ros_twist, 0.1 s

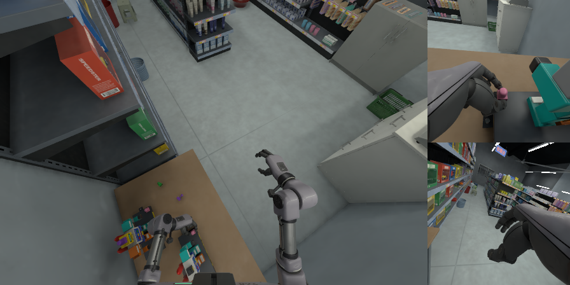R 404 -214 331, 31 29 -90, 94 7 34, 50, tips 15 15 124, 23 79 125, 5 79 125, -11 40 66, -27 37 60. L 87 120 36, -56 -34 -76, -66 73 16, 7, tips 15 -31 124, 22 -62 125, 5 -45 63, -12 -43 55, -28 -40 50. Base. Head 0 66. Camera 219 0 980, 41 0 -91, 0 -100 0

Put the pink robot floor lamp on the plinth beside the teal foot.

right_twist: {linear: {x: 0.000, y: 0.000, z: 0.000}, angular: {x: 0.00, y: 0.00, z: 0.00}}
right_gripper: {position: 0.050}
right_thumb: {thumb_x: 0.000, thumb_y: 0.000, thumb_z: 0.000}
right_index: {index_x: 0.000, index_y: 0.000, index_z: 0.000}
right_middle: {middle_x: 0.000, middle_y: 0.000, middle_z: 0.000}
right_ring: {ring_x: 0.000, ring_y: 0.000, ring_z: 0.000}
right_little: {little_x: 0.000, little_y: 0.000, little_z: 0.000}
left_twist: {linear: {x: 0.001, y: 0.005, z: -0.014}, angular: {x: 0.00, y: 0.00, z: 0.00}}
left_gripper: {position: 0.000}
left_thumb: {thumb_x: 0.000, thumb_y: 0.000, thumb_z: 0.000}
left_index: {index_x: 0.000, index_y: 0.000, index_z: 0.000}
left_middle: {middle_x: 0.000, middle_y: 0.000, middle_z: 0.000}
left_ring: {ring_x: 0.000, ring_y: 0.000, ring_z: 0.000}
left_little: {little_x: 0.000, little_y: 0.000, little_z: 0.000}
cmd_vel: {linear: {x: 0.000, y: 0.000}, angular: {z: 0.00}}
head: {pan: 0.00, tilt: 0.00}
